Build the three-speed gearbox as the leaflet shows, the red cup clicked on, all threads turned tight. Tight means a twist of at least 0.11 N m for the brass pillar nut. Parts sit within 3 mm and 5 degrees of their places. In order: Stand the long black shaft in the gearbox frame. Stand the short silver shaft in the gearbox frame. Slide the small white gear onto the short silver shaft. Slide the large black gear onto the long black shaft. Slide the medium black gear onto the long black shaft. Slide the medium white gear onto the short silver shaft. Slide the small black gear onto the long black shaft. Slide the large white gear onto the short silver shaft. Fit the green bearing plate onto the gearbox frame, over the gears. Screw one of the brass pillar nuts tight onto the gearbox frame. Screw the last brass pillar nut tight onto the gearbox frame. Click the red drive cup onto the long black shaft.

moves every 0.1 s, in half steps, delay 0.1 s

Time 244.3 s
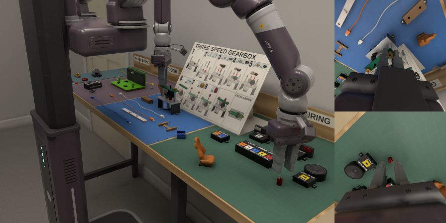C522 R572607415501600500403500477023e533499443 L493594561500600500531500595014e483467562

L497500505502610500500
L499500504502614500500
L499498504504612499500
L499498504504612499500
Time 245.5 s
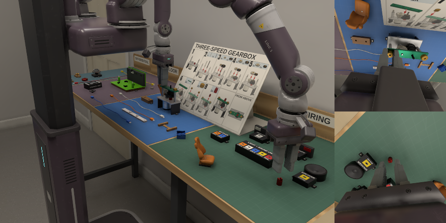C522 R572607415501600500403501477023e533499443 L492594561500600500544500410014e482467562

L498500502502614498500
L498500502502614498500
L498500502502612500500
L498500502502612502500
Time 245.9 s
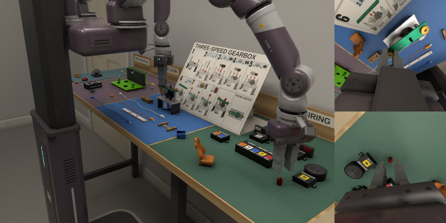C522 R572607415501600500403500477023e533499443 L492594561501600500464500407014e483467562

L498500502502612502500
L500500502502614500500
L498500502502612500500
L498500502502614500500
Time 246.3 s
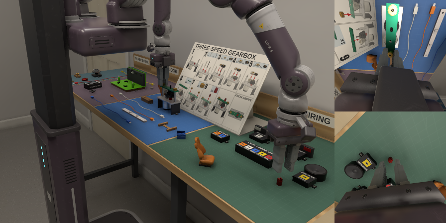C522 R572607415501600500403500477023e533499443 L492594561500600500407500463014e483467562

L498500502502612500500
L498500502502612500500
L498500502502612500500
L498500500502612500500
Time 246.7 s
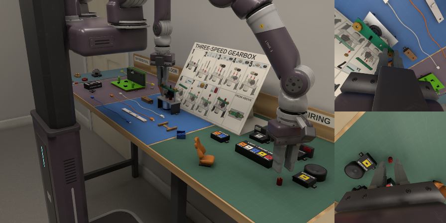C522 R572607415501600500403500477023e533499443 L493594561500600500410500543014e483467562

L498498500502612500500
L498498500502602500500
L498498500502562498500
hold
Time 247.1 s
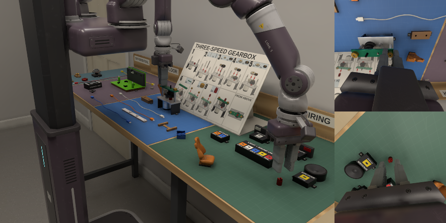C522 R572607415501600500403500477023e533499443 L493594561500600500468500595014e484467562

hold
hold
L498498502500500500510
L498498502500500500508
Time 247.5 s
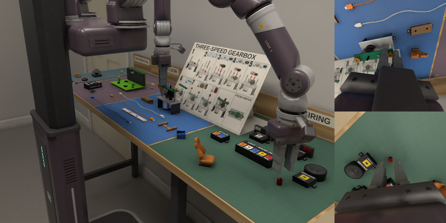C522 R572607415501600500403500477023e533499443 L493594561500600500477500597014e483467562

L496500501500488500500
L494500499500450500500
L496498501500410500500
L496498501500392500500
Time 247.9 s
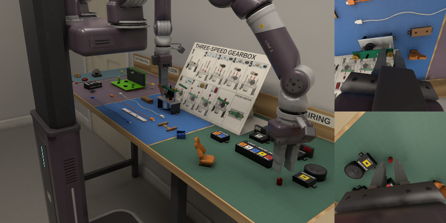C522 R572607415501600500403500477023e533499443 L493594561500600500462500593022e483467562

L496500501498390500500
L496500501498390498500
L496500501500392498500
L496498501500390500500
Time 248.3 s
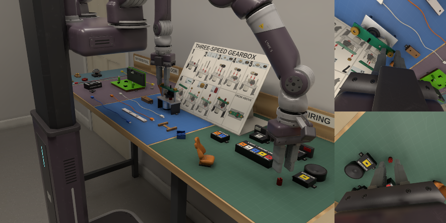C522 R572607415501600500403500477023e533499443 L493594562500600500407500536022e483467562

L496498501498390500500
L496500501498390500500
L498500500498390500500
L496498501500392500500
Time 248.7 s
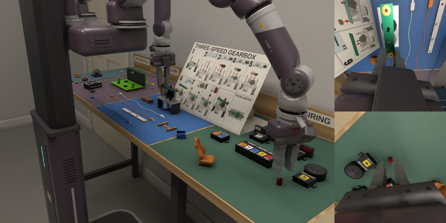C522 R572607415501600500403500477023e533499443 L493594562500600500410500456022e483467562

L496498501500390500500
L496498501498392498500
L496500501500394498500
L496500501500394500500
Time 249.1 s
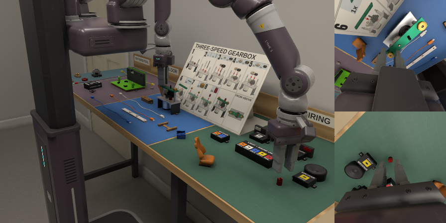C522 R572607415501600500403500477023e533499443 L493594561500600500470500405022e483467562

L498498500500392500500
L498498500500390500500
L498500502500390498500
L496500503498390498500
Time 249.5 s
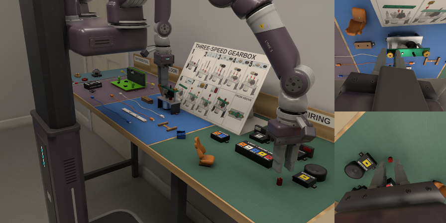C522 R572607415501600500403500477023e533499443 L493594561500600501548500412022e484467562

L496498501498392498500
L496498501498392500500
L496498501498392500500
L496500501500392498500
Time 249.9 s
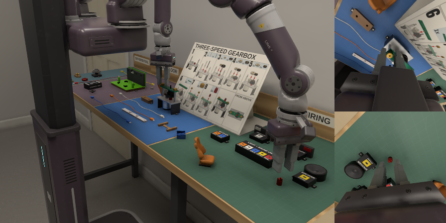C522 R572607415501600500403500477023e533499443 L493594562500600500597500476022e483467562

L498498500500390498500
L496498499498392500500
L496498501498390500500
L494500501500390498500
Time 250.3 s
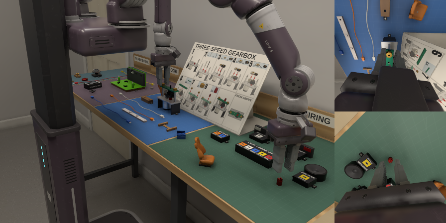C522 R572607415501600500403500477023e533499443 L493594561500600500584500554022e483467562

L496500501500400498500
L496498501500438500500
L496498501500478500500
hold
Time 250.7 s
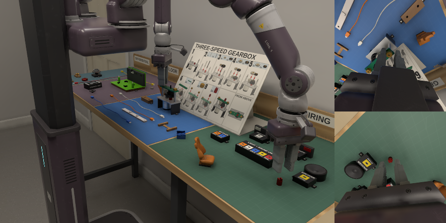C522 R572607415501600500403500477023e533499443 L493594562500600500531500595022e483467562

L496500501500500500478
L496500501
hold
hold
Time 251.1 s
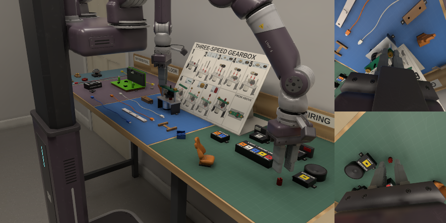C522 R572607414501600500403500477023e533499443 L493594561500600500529500596014e483467562

L497500505500508498500
L497500505502546500500
L497500505502584500500
L497500505502602500500
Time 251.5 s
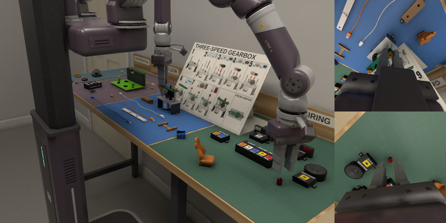C522 R572607415501600500403501477023e533499443 L493594561500600500542500591014e483467562

L499500504502606500500
L499500504502610500500
L499500504502608500500
L499500504502610500500
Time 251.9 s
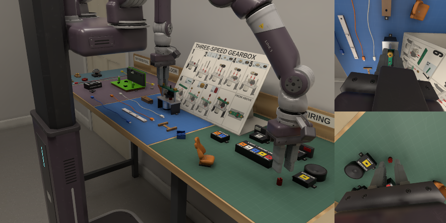C522 R572607415501600500403501477023e533499443 L493594561500600500593500537014e483467562

L499500504502608500500
L499500504502608498500
L499500504502608498500
L499500504502608498500
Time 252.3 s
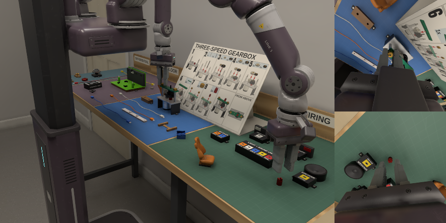C522 R572607415501600500403501477023e533499443 L492594561500600500592500460014e483467562

L499500504502608500500
L499500504502608498500
L499500504502604498500
L500500502502596498500
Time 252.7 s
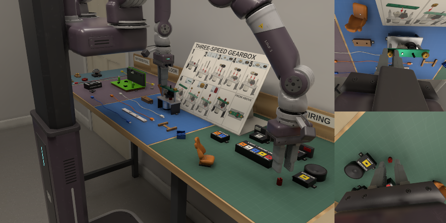C522 R572607415501600500403501477023e533499443 L492594561499600500537500407014e483467562

L500500502502584498500
L500500502502582498500
L500500502502592500500
L500500502502602500500
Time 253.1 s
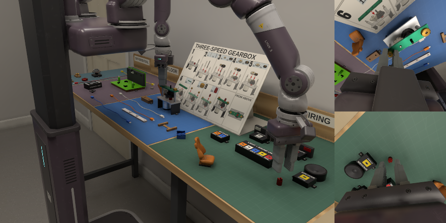C522 R572607415501600500403500477023e533499443 L492594561500600500473500404014e483467562

L500500502502608500500
L500500502502608500500
L498500502502608500500
L498500502502604500500
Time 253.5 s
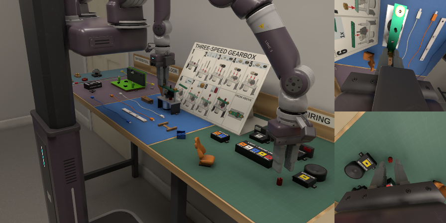C522 R572607415501600500403500477023e533499443 L492594561500600500414500449014e483467562

L498500502502592500500
L498500500502582500500
L498500500500576500500
L498500500500574500500
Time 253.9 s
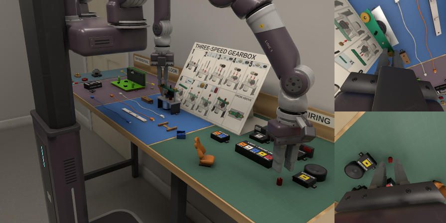C522 R572607415501600500403500477023e533499443 L493594562500600500401500515015e483467562

L498500500500572500500
L498500500502564500500
L498500500500536500500
L498498500500512498500
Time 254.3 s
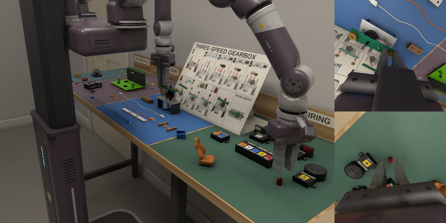C522 R572607415501600500403500477023e533499443 L493594562500600501421500562015e483467562

hold
hold
hold
L496498501500522500500
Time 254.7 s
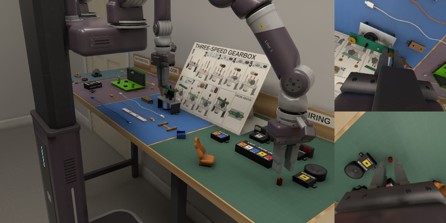C522 R572607415501600500403500477023e533499443 L493594562500600500425500566015e483467562

L496498501500544500500
L496498501500552500500
L496500501500550500500
L496500501500532500500
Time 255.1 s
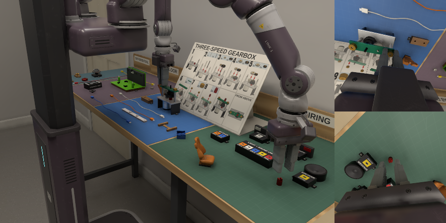C522 R573607415501600500403500477023e533499443 L493594562500600500444500583015e483467562

hold
L496500501500504500500
hold
hold
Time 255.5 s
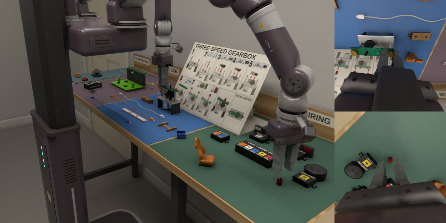C522 R572607415501600500403500477023e533499443 L493594562500600500456500590015e483467562

R497514505
R495532507502500502500
R497538507
R496532503
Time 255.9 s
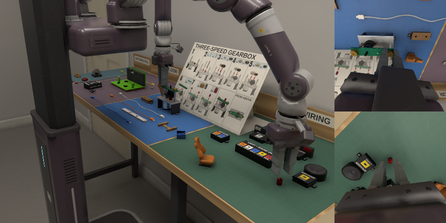C522 R572611415500600500403500477023e533503443 L493594562500600500456500590015e483467562

R496518503
hold
hold
R496496501500500500477 L496500501500500500510
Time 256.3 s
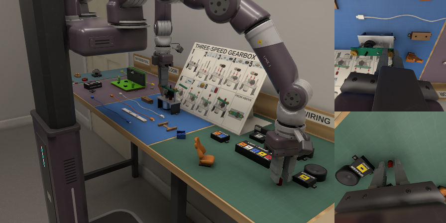C522 R572615416500600501403500477023e533508443 L493594562500600500456500590015e483467562

L496500501500500500509
hold
hold
hold
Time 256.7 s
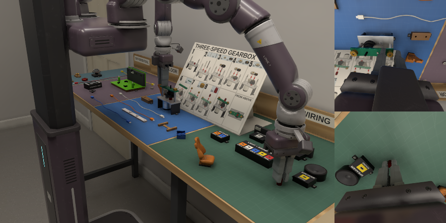C522 R572615416499600501403500477009e533508443 L493594562500600500456500590024e484467562

hold
L496498501
R498494500 L496498501500494498500
R498470500 L496498501500470498500
R496442501 L496498501500444500500
R496412501 L496498501500430500500
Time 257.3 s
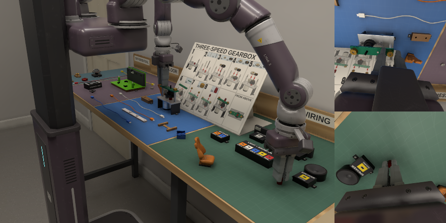C522 R572613416500600501403500477009e533506443 L493594562500600500448500586024e483467562

R495396503 L496496501500430500500
R489394517 L496476501500452500500
R482402532 L493456506500472500500
R469428558 L484456522500476500500
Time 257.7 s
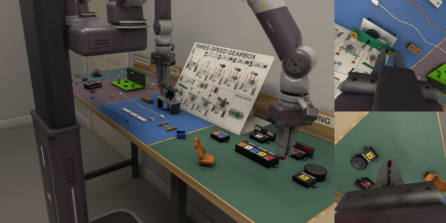C522 R572594417500600500403500477009e532486444 L493592562500600501416500554024e483465562

R456456581500500502500 L474468542498470500500
R448476595 L469482556498464500500
R445490599 L468494560500464500503
R445498599 L468500560502464500500
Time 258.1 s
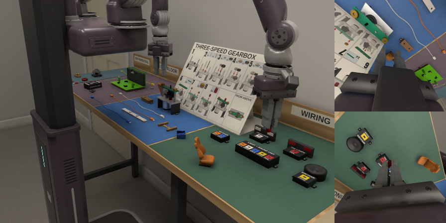C522 R564583432500600500403500477009e530468452 L489585569500600500406500534024e480458569

R445498597 L467500558502464500500
R445498597 L467498558500462500500
R445498599 L468498560500462500500
R446498601 L468498562500462500500
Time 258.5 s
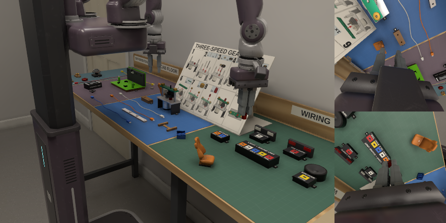C522 R553583453500600500403500477009e529461463 L483585581500600500400500507027e473458580

R445498599 L470498561502462500503
R447498597 L470498561502462500500
R447498597 L468498560500464500500
R447496597500500500500 L470498559500462500500
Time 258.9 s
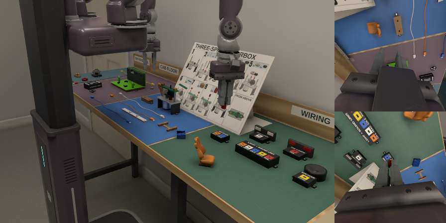C522 R542583474500600500403500477009e529457477 L476585594501600500402500478030e467458591

R447496599 L470500561500462500500
R449496599 L468500562502464500500
R451496598 L468498560502466500500
R449496599 L469496558502474500500
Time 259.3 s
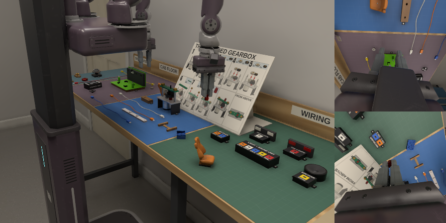C522 R531583495500600500403500477009e523457494 L470585607501600500412500452030e462458602

R451496596 L474498550500488502500
R453496596 L486498530500496502500
R453498600500502500500 L496498511
R453498598
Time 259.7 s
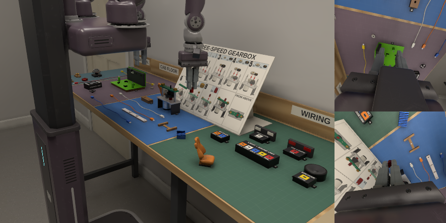C522 R520583516500600500403500477009e512457512 L464585617500600499419500442030e458458611

R451498598502500502500
R449496600
R451496596
R458498582
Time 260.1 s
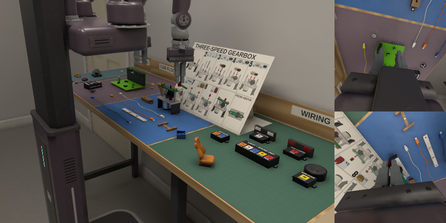C522 R509583537500600499402500478009e504457532 L465585617500600500419500442030e458458611

R470498563
R485498536
R494498511
hold
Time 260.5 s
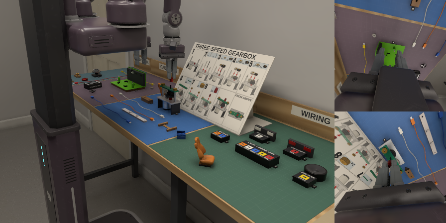C522 R502583550500600499403500478009e498457543 L465585618500600500419500442030e458458611

hold
hold
hold
R500500498 L499500496
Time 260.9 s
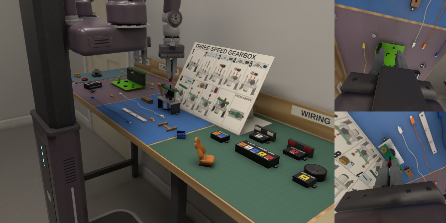C522 R502583550500600500403500478009e498457542 L465585617500600500419500442030e458458611

R502500498
hold
hold
L500498498
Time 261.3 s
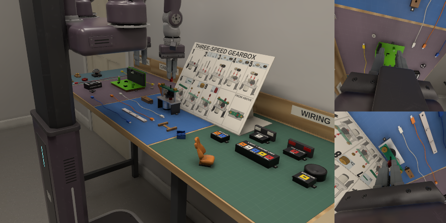C522 R503583550500600500403500478009e498457542 L465585617500600500419500442030e458458610

hold
R497502496
R497506496
R497510496
R497510496
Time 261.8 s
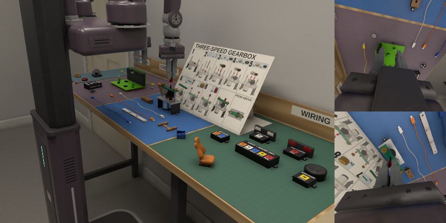C522 R502584550500600500403500478009e498458542 L465585617500600500419500442030e458458611

R497508496
R500508498
R499510496
R500510498
